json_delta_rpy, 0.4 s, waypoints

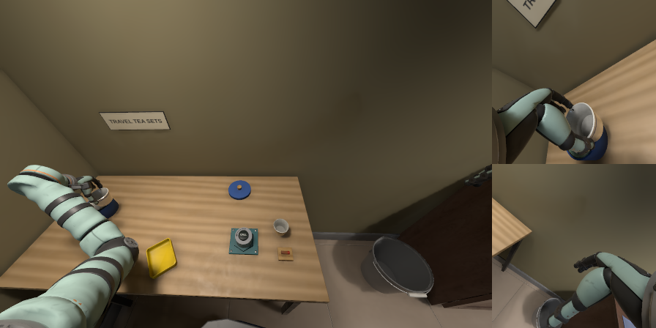R 424 -373 339, 0 0 -100, 100 0 0, 81, tips 13 -10 103, 18 89 104, 3 90 105. L 421 654 123, 0 -1 -100, -84 -55 1, 38, tips 13 -5 105, 13 -74 105, 5 -37 53. Base. Camera 170 19 603, 72 17 -68, 20 -98 -4

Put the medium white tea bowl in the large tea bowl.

{"right": {"position": {"x": -0.1, "y": 0.1, "z": 0.1}, "rotation": {"roll": 0.0, "pitch": 0.1, "yaw": 0.0}}, "left": {"position": {"x": -2.8, "y": 49.7, "z": -0.2}, "rotation": {"roll": 0.8, "pitch": 0.3, "yaw": 8.9}, "grip": 0.28, "thumb": {"thumb_x": 1.1, "thumb_y": -16.2, "thumb_z": -1.2}, "index": {"index_x": 1.1, "index_y": 17.8, "index_z": -1.0}, "middle": {"middle_x": 0.0, "middle_y": 0.0, "middle_z": -0.1}}, "base": {"forward": 0.1, "left": 0.0, "turn_left": 0.0}}
